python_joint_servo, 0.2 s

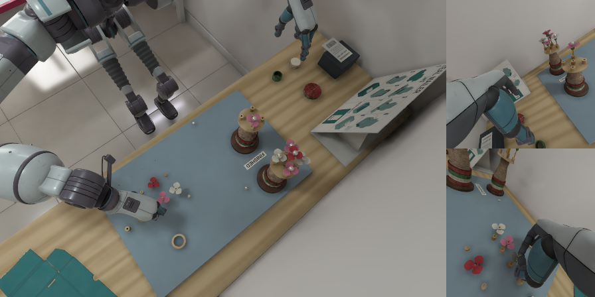R joints 132 65 -92 102 88 -56 9, 796 -310 83, 0 0 -100, 86 51 0, 0, tips 24 43 133, 28 70 136, 9 55 83. L joints 151 72 -86 115 84 -85 43, 679 361 293, 0 0 -100, -100 0 0, 68, tips 22 2 154, 21 -118 155, 9 -54 92. Torso joints 276. Base. Camera 1005 -210 949, -25 24 -94, 62 79 4
right.servo_j([2.307, 1.128, -1.613, 1.785, 1.537, -0.971, 0.151])
right.gripper.move(0.000)
right.move_thumb(0.024, 0.043, 0.133)
right.move_index(0.028, 0.070, 0.136)
right.move_middle(0.009, 0.055, 0.083)
left.servo_j([2.640, 1.260, -1.496, 2.009, 1.462, -1.486, 0.753])
left.gripper.move(0.068)
left.move_thumb(0.022, 0.002, 0.154)
left.move_index(0.021, -0.118, 0.155)
left.move_middle(0.009, -0.054, 0.092)
torso.move(0.276)
base.move(0.000, 0.000, 0.000)

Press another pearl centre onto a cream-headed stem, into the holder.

right.servo_j([2.304, 1.125, -1.614, 1.780, 1.535, -0.968, 0.149])
right.move_thumb(0.024, 0.045, 0.132)
right.move_index(0.028, 0.066, 0.134)
left.move_middle(0.009, -0.054, 0.093)
